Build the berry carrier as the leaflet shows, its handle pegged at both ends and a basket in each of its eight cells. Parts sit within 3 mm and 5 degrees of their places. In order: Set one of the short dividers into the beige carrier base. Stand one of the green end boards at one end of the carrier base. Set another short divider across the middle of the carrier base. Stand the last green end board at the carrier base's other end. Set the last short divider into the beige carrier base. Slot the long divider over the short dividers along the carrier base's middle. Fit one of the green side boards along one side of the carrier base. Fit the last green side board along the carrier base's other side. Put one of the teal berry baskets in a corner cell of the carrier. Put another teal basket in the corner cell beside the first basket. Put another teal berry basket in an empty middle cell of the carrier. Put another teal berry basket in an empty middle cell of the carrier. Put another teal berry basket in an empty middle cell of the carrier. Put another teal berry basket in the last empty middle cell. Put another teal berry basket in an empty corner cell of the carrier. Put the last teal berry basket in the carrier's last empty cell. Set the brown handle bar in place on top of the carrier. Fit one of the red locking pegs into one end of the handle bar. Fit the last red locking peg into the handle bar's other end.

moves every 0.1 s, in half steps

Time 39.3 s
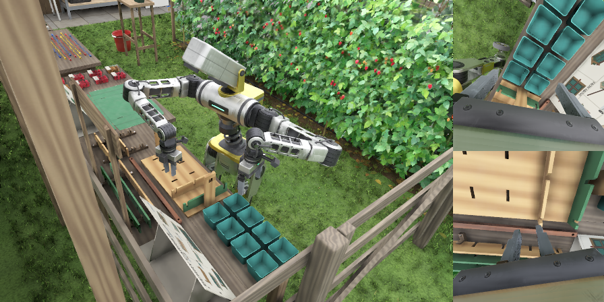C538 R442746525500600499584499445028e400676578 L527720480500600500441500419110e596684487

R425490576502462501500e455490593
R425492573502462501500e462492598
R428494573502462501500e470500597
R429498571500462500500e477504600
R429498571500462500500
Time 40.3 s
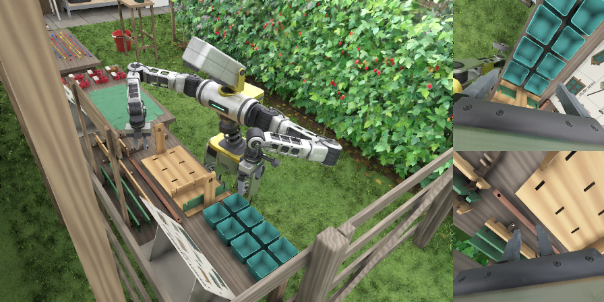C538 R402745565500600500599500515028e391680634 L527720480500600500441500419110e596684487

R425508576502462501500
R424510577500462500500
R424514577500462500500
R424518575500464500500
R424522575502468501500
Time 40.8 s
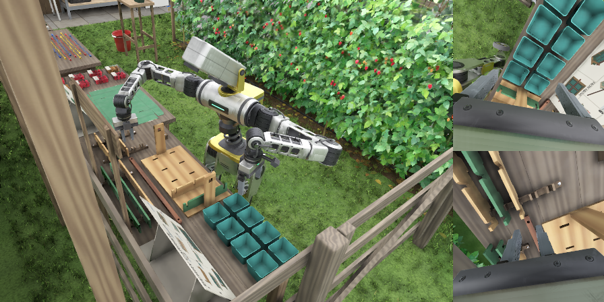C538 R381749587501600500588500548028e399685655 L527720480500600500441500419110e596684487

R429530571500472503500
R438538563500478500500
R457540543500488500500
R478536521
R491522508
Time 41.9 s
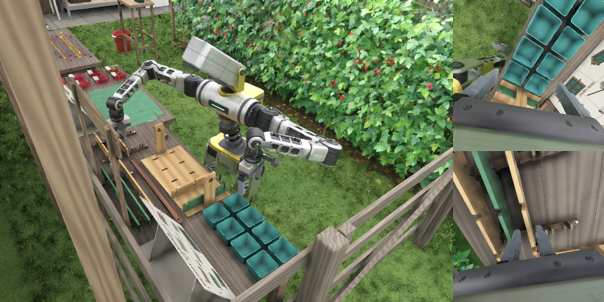C538 R369761599500600500581500559028e403687660 L527720480500600500441500419110e596684487

R500546500
R500550500
R500546500
R500534500
R500518500
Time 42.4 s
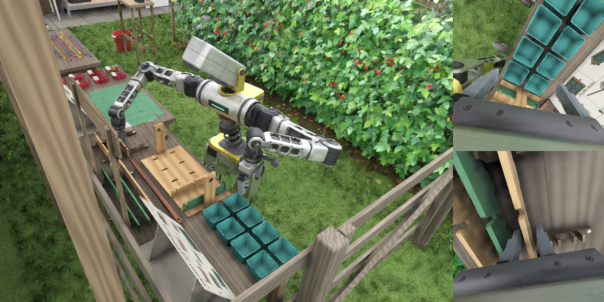C538 R369772599500600501581500559028e401689657 L527720480500600500441500419110e596684487

hold
R500500500
R500500500500500500472
hold
hold
hold
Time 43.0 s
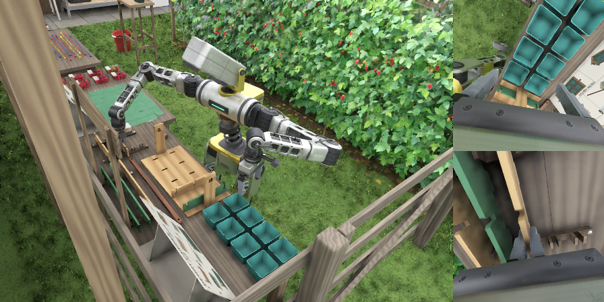C538 R369772599500600500581500559007e401689657 L527720480500600500441500419110e596684487

hold
hold
R500482500
R500460500
R504438498
R508424494
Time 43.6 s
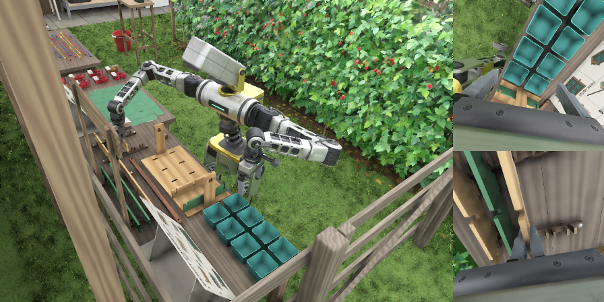C538 R370762599499600500581500559007e403688659 L527720480500600500441500419110e596684487

R516414487500504500500
R528408479501508498500
R541410472501518498500
R550416464500526500500
R555424457500532500500
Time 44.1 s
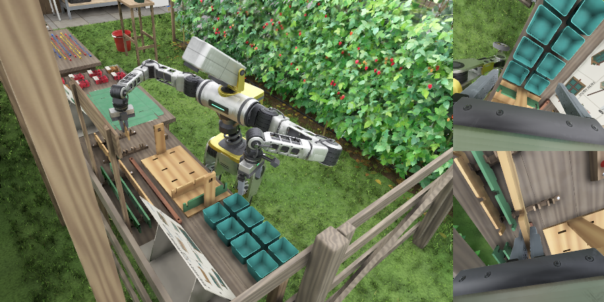C538 R380738591499600500589501545007e403686660 L527720480500600500441500419110e596684487

R561432454501534498500
R565440452501536498500
R565448452500538500500
R565456452498536499500e480472458
R566464451498536499500e478472451
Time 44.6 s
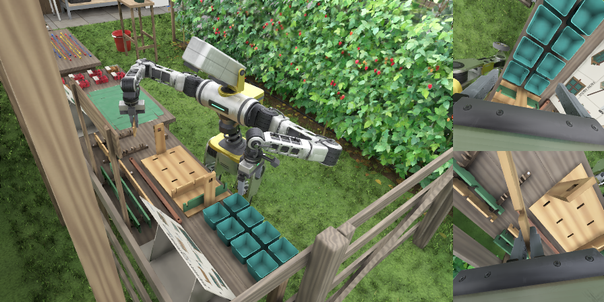C538 R398723578500600500599500512007e397681650 L527720480500600500441500419110e596684487

R566470451500538500500e479470444
R569478450500538500500e480472440
R569482450500536500500
R569490450500536497500
R569502448498538499500
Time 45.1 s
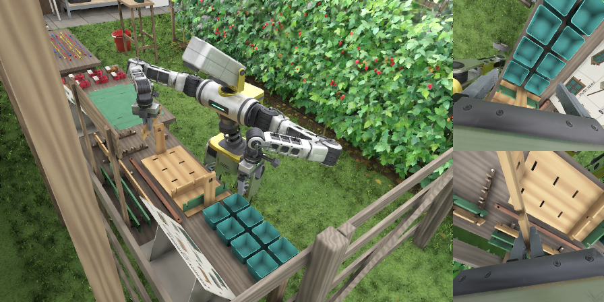C538 R417718564500600500597500477007e392673633 L527720480500600500441500419110e596684487

R569512448500538500500
R567522449500536500500e496476422
R565534452498536499500
R561550457498536499500
R556564460500536500500
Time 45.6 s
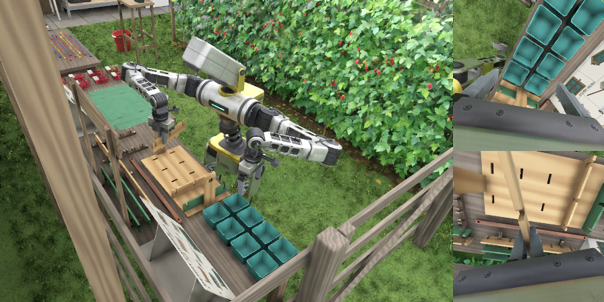C538 R435728551500600500584500445007e391669610 L527720480500600500441500419110e596684487

R548576464500538500500
R541586469498536499500
R532594477498534499500
R522598482500532500500
R514596489500522500500e509548464
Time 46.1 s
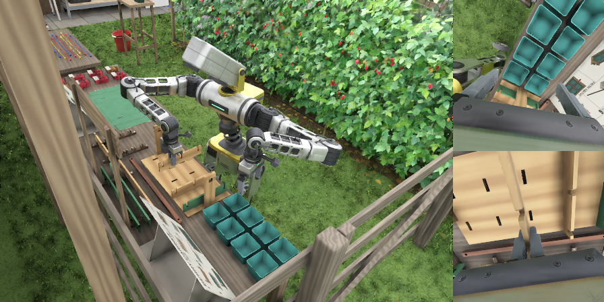C538 R444753543500600501562501422007e393680592 L527720480500600500441500419110e596684487

R508590494500510500500e505546475
R504570498498504499500e505536484
R502546501e502522494
R500522500e501514498 Le498508499
Re501502498
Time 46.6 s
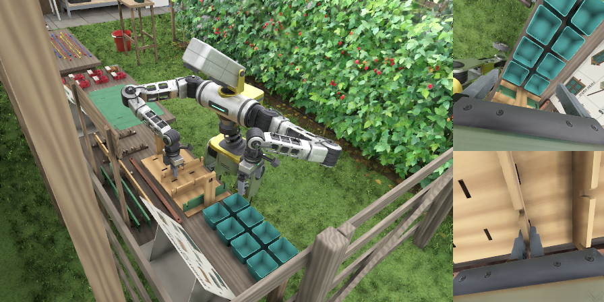C538 R445767543501600500560500420007e394688589 L527720479500600500441500419110e596685487

hold
hold
R502508501502500501500
R502516501
R502518501
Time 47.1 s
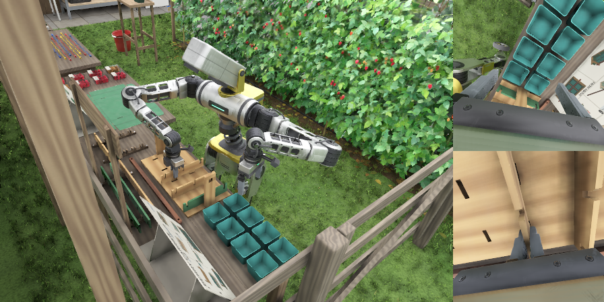C538 R445770543500600501560501420007e394689588 L527720480500600500441500419110e596684487

R500518500
R500518500
R500514500
R500508500
hold
hold
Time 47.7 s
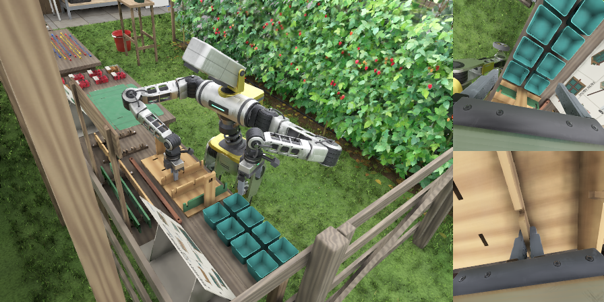C538 R445773543500600501560501420007e395691587 L527720480500600500441500419110e596684487

R500502500500500500521
hold
hold
hold
hold
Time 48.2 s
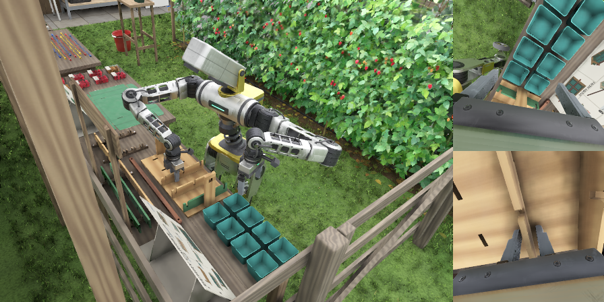C538 R445773543500600501560501420028e395692587 L527720480500600500441500419110e596684487

hold
hold
hold
R500480500
R499458502
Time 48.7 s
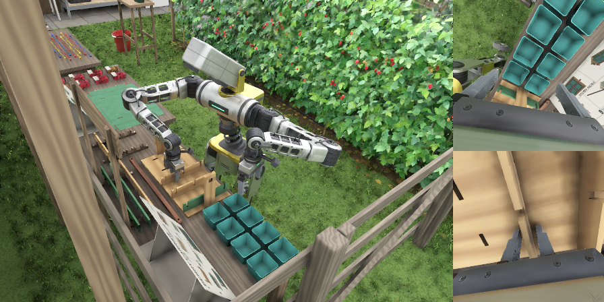C538 R445771543500600501560500420028e394691587 L527720480500600500441500419110e596684487

R495440503
R487430507500498500500
R465432518500486500500
R442444530500472500500
R434458537500466500500
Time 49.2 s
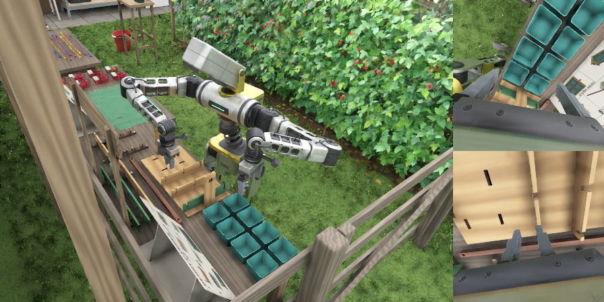C538 R437754547500600500568500427028e391681599 L527720479500600500441500419110e596684487

R434470537500464500500e487480582
R435478532500462500500e493484575
R438482532502462501500
R439486530502462501500
R439488530500462500500
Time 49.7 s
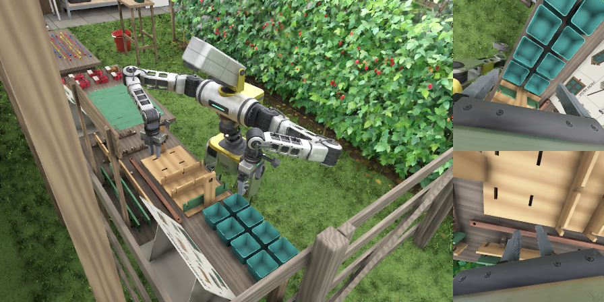C538 R420748556500600500589500455028e389678620 L527720480500600500441500419110e596684487

R441488532500462500500
R442490530500462500500
R443492529500462500500
R442494530500462500500
R442496530500462500500
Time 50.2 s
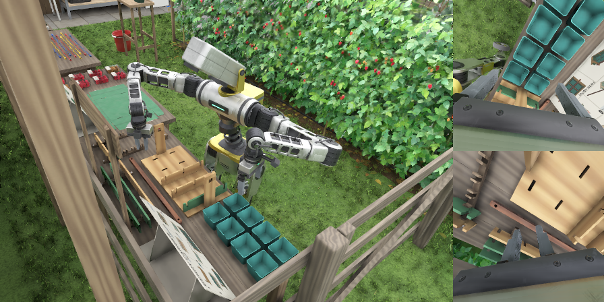C538 R403745565500600500599500490028e392680636 L527720480500600500441500419110e596684487

R440496529499462502500
R440498529500462503500
R441500532502462501500
R439502533500462500500
R437504533500462500500
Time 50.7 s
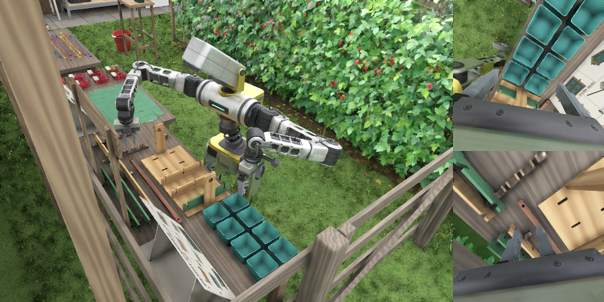C538 R387745574500600500597500526028e395683645 L527720480500600500441500419110e596684487

R433508535500462500500e509502518
R430514536500462500500e507500516
R430524536500464500500
R437534533502468501500
R455536523500480503500
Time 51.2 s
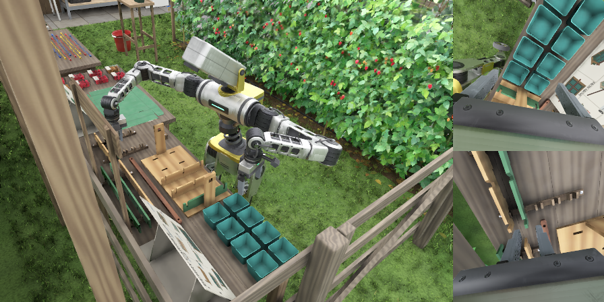C538 R368750584501600500583500556028e396684649 L527720480500600500441500419110e596684487

R477534512
R491520505
R497506500500500500500
hold
hold
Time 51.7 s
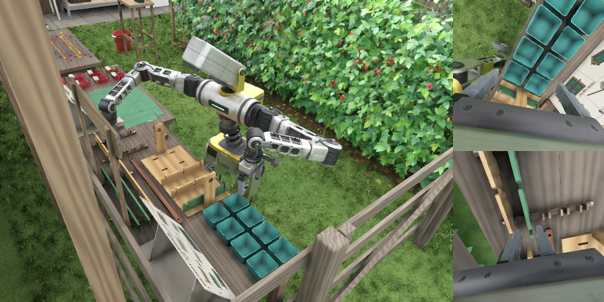C538 R365755585500600500581500559028e396685649 L527720480500600500441500419110e596684487

R502516501
R502534501
R502546501
R500550500500502500500
R500544500
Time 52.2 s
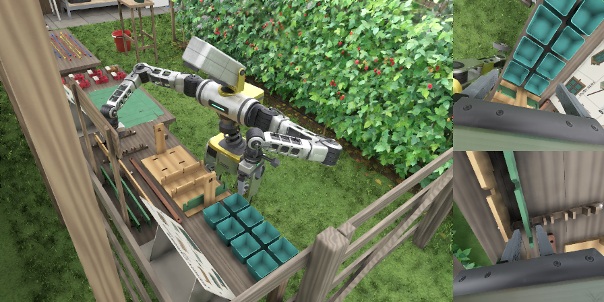C538 R365764586500600500581500558028e395686647 L527720480500600500441500419110e596684487

R500534500
R500520500
hold
hold
R502498501500500500472
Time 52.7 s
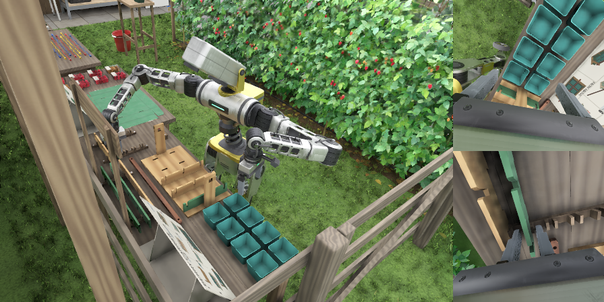C538 R365769586500600500581500558028e395687646 L527720480500600500441500419110e596684487

hold
R500500500
hold
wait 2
R500480500
R500458500
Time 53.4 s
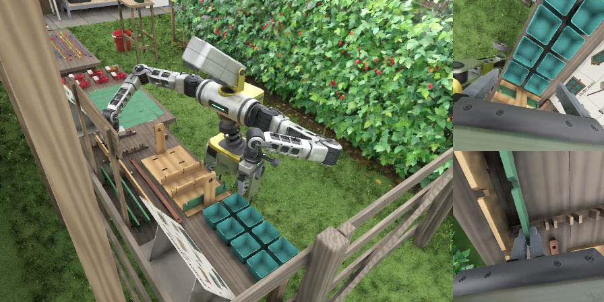C538 R365768586500600500581500558007e395687646 L527720480500600500441500419110e596684487

R503440500
R508432499
R513440497500508500500
R515452497500516500500
R518456497501526498500
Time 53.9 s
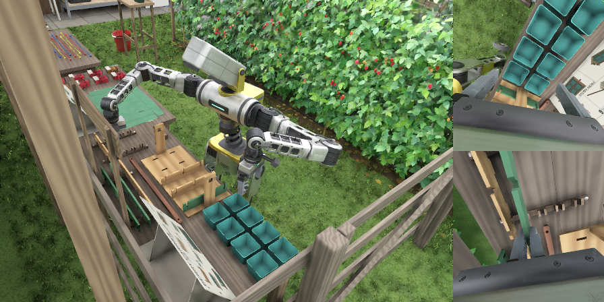C538 R368752585500600500585500553007e397685650 L527720480500600500441500419110e596684487

R522454495501534498500
R525454495500536500500
R527458496500536500500
R527460496500536500500
R525462495500538500500e503488503
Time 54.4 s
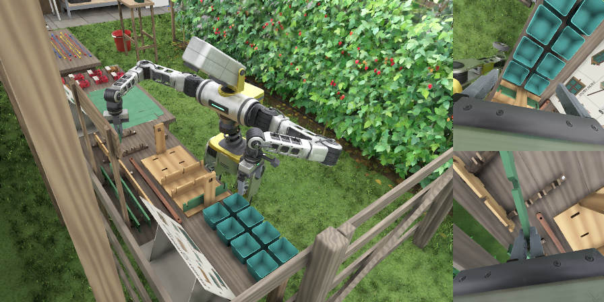C538 R375739584500600500598500522007e398684652 L527720480500600500441500419110e596684487

R526464493500538500500
R528466494500536500500
R528468494501536498500
R527468496501538498500
R528468494500538500500
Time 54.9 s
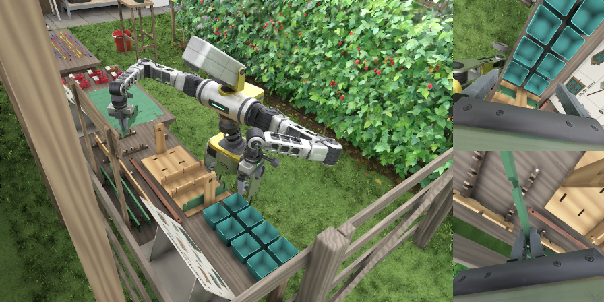C538 R382730582500600500599500486007e398682653 L527720480500600500441500419110e596683487

R529468496500536500500
R529470496500536500500
R531470494500538500500
R533470494500538500500
R536470493501538498500
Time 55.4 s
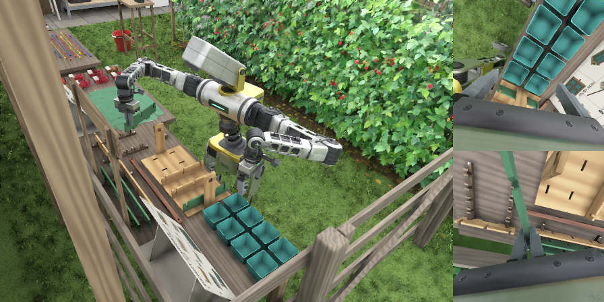C538 R391721581499600499587500452007e398680652 L527720480500600500441500419110e596683487

R538470492501536498500
R539472493500536500500e499480489
R543476491500536500500
R546480491500534500500
R542492493500526500500
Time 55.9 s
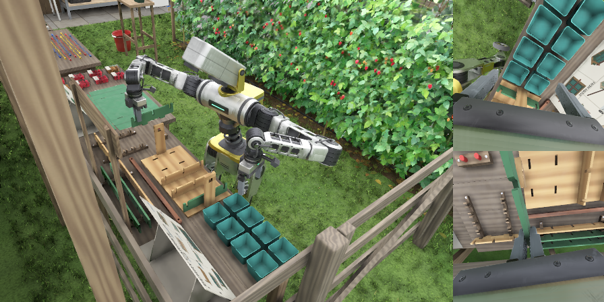C538 R401715579499600500568500427007e397676649 L527720480500600500441500419110e596684487

R535508495501518498500
R525540495
R514572496500502500500
R506594499
R502604501
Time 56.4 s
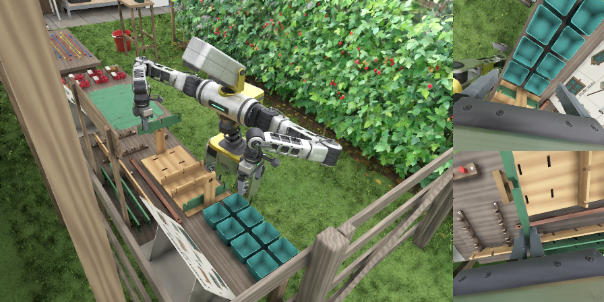C538 R408728577499600500560501420007e396679648 L527720480500600500441500419110e596684487

R500608500
R500606500
R500602500e494514488
R500594500
R500572500
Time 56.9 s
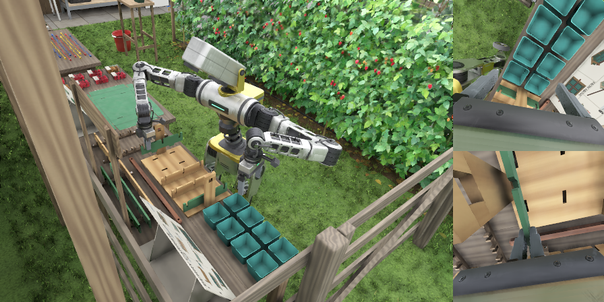C538 R408757577499600500560500420007e395684646 L527720480500600500441500419110e596684487

R500548500
R500522500
hold
hold
hold
hold
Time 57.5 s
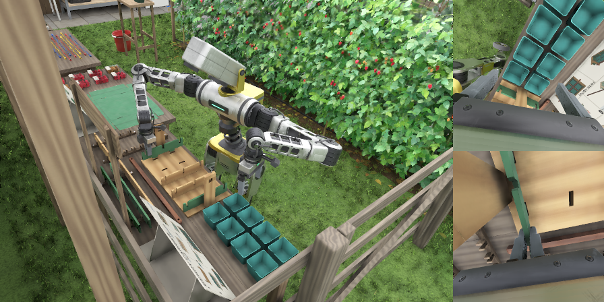C538 R408764577499600500560500420007e394686644 L527720480500600500441500419110e596684487

R500508500501500498500
R502518501
R502520501501500498500
R500518500
R500516500
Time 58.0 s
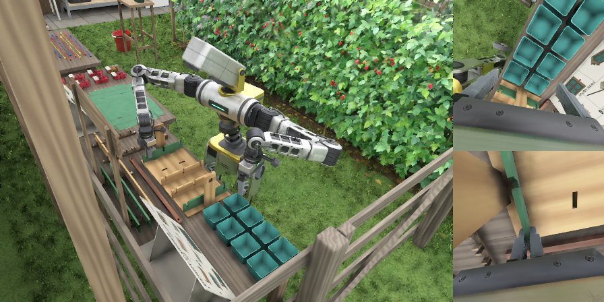C538 R408768578500600501560500420007e394687643 L527720480500600500441500419110e596684487

R500514500
R500508500
hold
R500502500
hold
R500502500500500500521
hold
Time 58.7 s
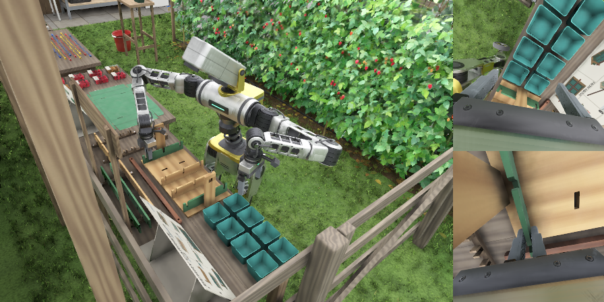C538 R408770578500600500560500420026e393687642 L527720480500600500441500419110e596684487

hold
hold
hold
hold
hold
hold
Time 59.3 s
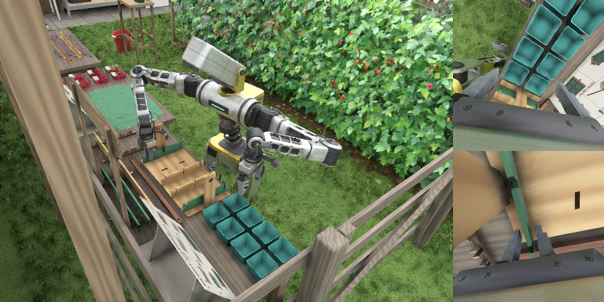C538 R408770578500600501560500420028e393687642 L527720480500600500441500419110e596684487

R500480500
R500456500
R496442502
R489440501500498500500
R476454504500488500500
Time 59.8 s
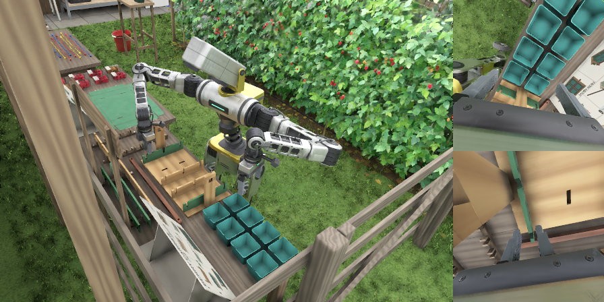C538 R407758578500600500560500420028e395685646 L527720480500600500441500419110e596684487

R465470505501478498500
R457480506501470498500
R451484506500464500500
R451486506499462502500
R454490506499460502500
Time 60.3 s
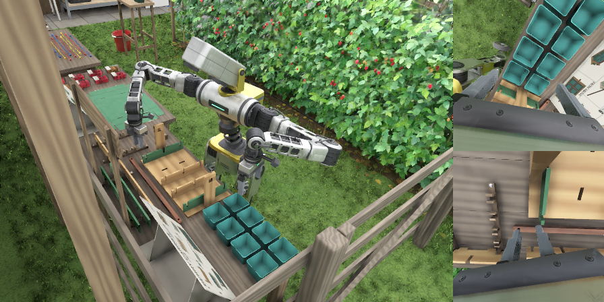C538 R395752579500600500581500441028e397685650 L527720480500600500441500419110e596684487

R454494506500460500500
R454494506500462500500
R457496506500462500500
R457496506500460500500
R457498506500460500500e499494494
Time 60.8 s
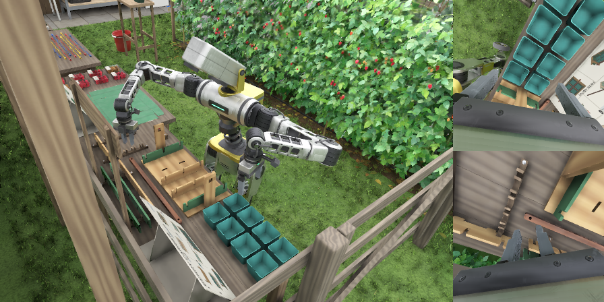C538 R383751581501600500597499475028e397685651 L527720480500600500441500419110e596684487

R457500506500462500500e498492496
R457500506499462502500e498494493
R459500506499460502500
R458502504502460501500
R455504505502462501500
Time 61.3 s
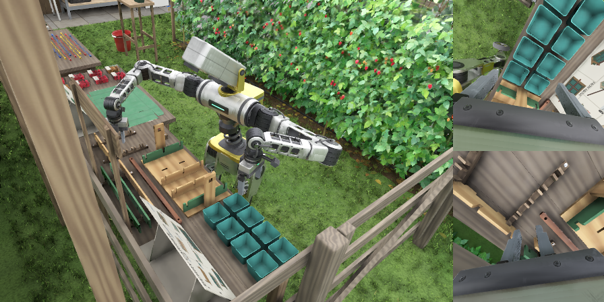C538 R371751583500600500599500512028e396683649 L527720480500600500441500419110e596684487

R454504506500462500500
R452506508499462502500
R452510508499460502500
R451512506500462500500
R454516506500466500500
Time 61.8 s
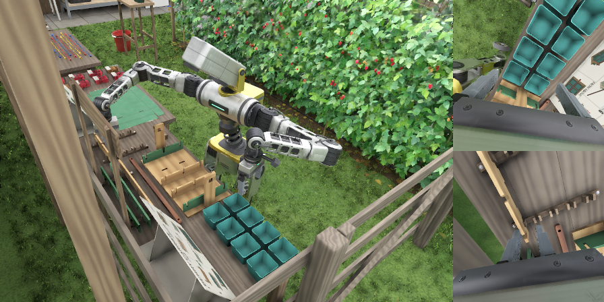C538 R358753585500600500588500547028e395683645 L527720480500600500441500419110e596684487

R462520505500472500500
R473524504500484500500
R482524503500492500500
R490516502
hold
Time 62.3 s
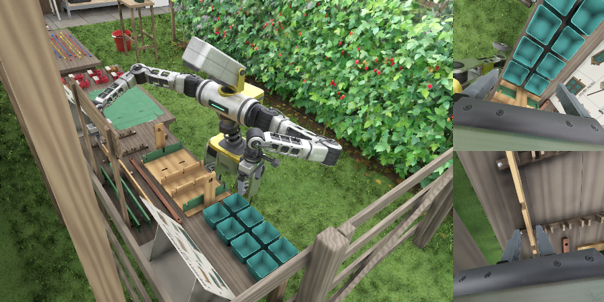C538 R351759586501600500581500559028e393685641 L527720480500600500441500419110e596684487

hold
hold
R500516500500502503500
R500534500
R502546501
R500550500
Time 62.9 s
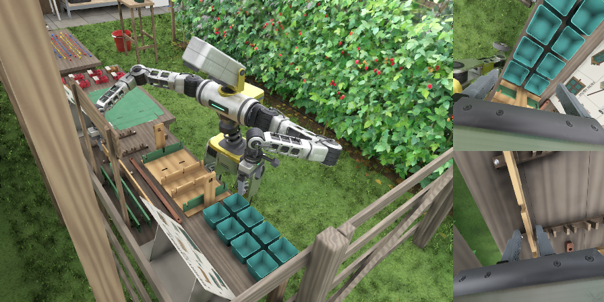C538 R351765586499600500581500558028e393686640 L527720480500600500441500419110e596684487

R500544500
R500534500
R500518500
hold
R500500500
